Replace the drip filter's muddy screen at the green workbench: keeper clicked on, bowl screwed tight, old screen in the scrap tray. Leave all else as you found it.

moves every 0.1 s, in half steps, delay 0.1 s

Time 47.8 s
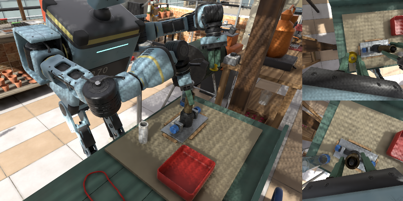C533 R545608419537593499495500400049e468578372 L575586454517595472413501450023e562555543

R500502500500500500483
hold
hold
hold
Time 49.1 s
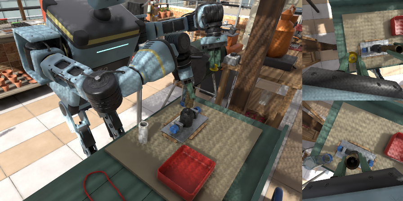C533 R545596419538593499495500400035e469569373 L575586454517595472413501450023e562555543

R499400492501502502500
R494438457500506500500
R490482419500510500500
R487512396500512500500
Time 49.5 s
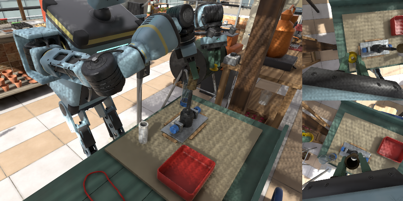C533 R544579413537593497492500400035e467561370 L575586454517595472413501450023e562555543

R485526393500514500500
R486532395498514501500
R487534396498514501500
R486540399500514500500
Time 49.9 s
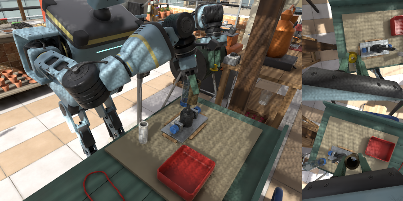C533 R541584393537593494483500401035e460565362 L575586454517595472413501450023e562555543

R485552402500514500500
R486562410500514500500
R490572417500514500500
R490580428500514500500
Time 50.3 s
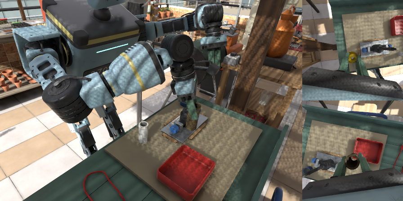C533 R538594371536593490473501404035e450571354 L575586454517595472413501450023e562555543

R490584439498512501500
R492570453498510501500
R495550469500508500500
R497524484
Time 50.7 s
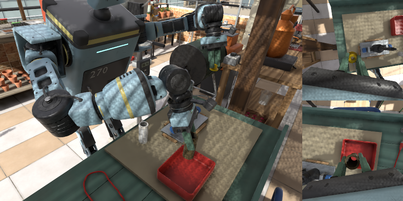C533 R536611358534593487464500407035e444580351 L575586454517595472413501450023e562555543

R500508496
hold
hold
R500516500
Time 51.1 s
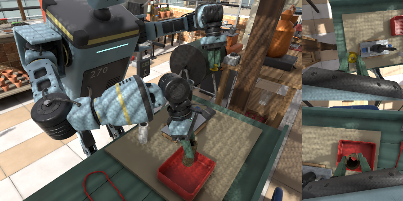C533 R536615356534593487463500407035e443581351 L575586454517595472413501450023e562555543

R500532500
R500540500
R500540500
R498534501
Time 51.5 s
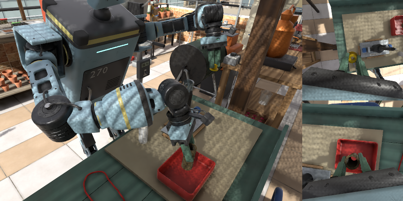C533 R536620356534593486463500407035e442584351 L575586454517595472413501450023e562555543

R498526501
R500516500
R500510500
R500504500
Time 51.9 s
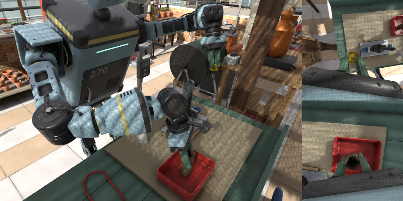C533 R536626356534593486463500407035e442587351 L575586454517595472413501450023e562555543

R500504500500500500521
hold
hold
hold
